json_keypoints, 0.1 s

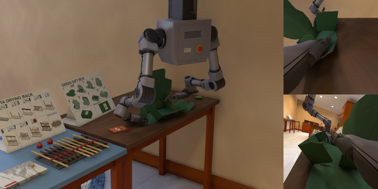R 252 -160 832, -40 48 -78, 10 87 48, 30, tips 55 104 74, 30 143 97, 5 154 102, -20 145 97, -45 123 84. L 183 217 763, 10 -22 -97, -35 91 -24, 30, tips 55 -104 75, 30 -143 97, 5 -154 101, -20 -144 98, -44 -122 85. Base. Camera -1866 1445 1707, 82 -50 -28, -53 -85 0
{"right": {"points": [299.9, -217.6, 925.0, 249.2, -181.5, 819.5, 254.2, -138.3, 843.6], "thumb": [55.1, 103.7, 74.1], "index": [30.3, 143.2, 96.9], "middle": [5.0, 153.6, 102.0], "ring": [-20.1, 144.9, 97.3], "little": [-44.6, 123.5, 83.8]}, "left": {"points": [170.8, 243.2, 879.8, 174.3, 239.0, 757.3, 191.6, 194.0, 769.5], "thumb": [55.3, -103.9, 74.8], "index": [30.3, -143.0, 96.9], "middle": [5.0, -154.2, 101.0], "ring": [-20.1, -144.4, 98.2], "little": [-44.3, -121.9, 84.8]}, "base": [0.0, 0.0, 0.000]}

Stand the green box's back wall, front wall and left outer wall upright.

{"right": {"points": [298.0, -216.1, 920.0, 244.6, -181.1, 815.4, 250.2, -137.8, 838.8], "thumb": [54.9, 103.9, 74.1], "index": [30.2, 143.3, 96.8], "middle": [5.0, 152.9, 102.3], "ring": [-19.9, 144.9, 97.3], "little": [-44.6, 123.3, 81.5]}, "left": {"points": [171.7, 239.8, 869.5, 172.3, 238.1, 748.2, 184.7, 206.3, 753.7], "index": [29.2, -135.6, 103.7], "middle": [5.0, -126.1, 123.1], "ring": [-20.1, -147.0, 93.6], "little": [-44.3, -121.8, 84.9]}}
